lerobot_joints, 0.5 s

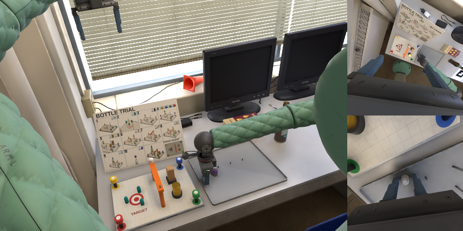R joints 72 43 -95 107 71 -77 -2, 707 -154 755, 0 1 -100, 93 -37 0, 37. L joints 119 23 -96 65 -68 106 -135, 897 104 1414, 0 0 -100, 0 -100 0, 110. Torso joints 678. Base. Camera 67 251 1585, 77 -34 -54, -46 -88 -10
{"right_j1.pos": 71.7, "right_j2.pos": 42.9, "right_j3.pos": -95.2, "right_j4.pos": 106.5, "right_j5.pos": 71.1, "right_j6.pos": -76.6, "right_j7.pos": -1.6, "right_grip.pos": 33, "left_j1.pos": 119.5, "left_j2.pos": 22.5, "left_j3.pos": -95.7, "left_j4.pos": 65.4, "left_j5.pos": -67.7, "left_j6.pos": 106.0, "left_j7.pos": -135.3, "left_grip.pos": 100, "t1.pos": 678.4, "forward.pos": 0.0, "left.pos": 0.0, "turn_left.pos": 0.0}

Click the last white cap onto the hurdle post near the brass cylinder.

{"right_j1.pos": 71.8, "right_j2.pos": 42.9, "right_j3.pos": -95.2, "right_j4.pos": 106.7, "right_j5.pos": 70.8, "right_j6.pos": -76.9, "right_j7.pos": -1.4, "right_grip.pos": 8, "left_j1.pos": 119.5, "left_j2.pos": 22.5, "left_j3.pos": -95.7, "left_j4.pos": 65.4, "left_j5.pos": -67.7, "left_j6.pos": 106.0, "left_j7.pos": -135.3, "left_grip.pos": 100, "t1.pos": 678.4, "forward.pos": 0.0, "left.pos": 0.0, "turn_left.pos": 0.0}
